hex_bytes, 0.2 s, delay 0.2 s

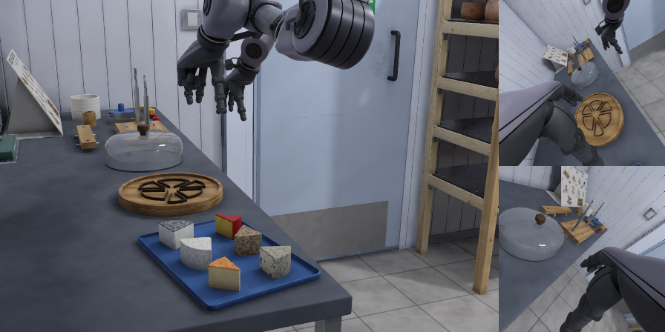R -47 317 1571, 0 100 0, -54 0 84, 96, tips 15 -12 123, 26 105 124, 5 106 125, -16 106 122, -40 102 103. L -88 216 1183, 0 100 0, 54 0 -84, 96, tips 15 12 123, 26 -105 124, 5 -106 125, -11 -40 67, -27 -37 60. Base. Camera 466, 0 29 96, 100 0 0

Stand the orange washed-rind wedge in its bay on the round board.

80080080080080080000080080080080080080080080080080080080080080080080080080080080080000080080080080080080080080080080080080080080080080B745826
